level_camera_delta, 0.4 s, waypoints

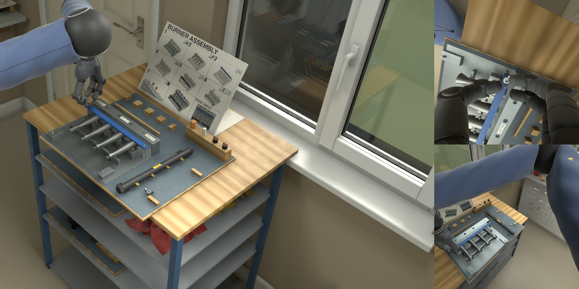R -339 1129 1611, 0 100 1, 40 0 92, 11, tips 0 -19 159, 15 13 159, -15 17 160. Base. Camera 2131, 7 62 78, 99 -12 0

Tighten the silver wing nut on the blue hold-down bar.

R500501501499413500511t500496500i500509501m500505500 B500500500
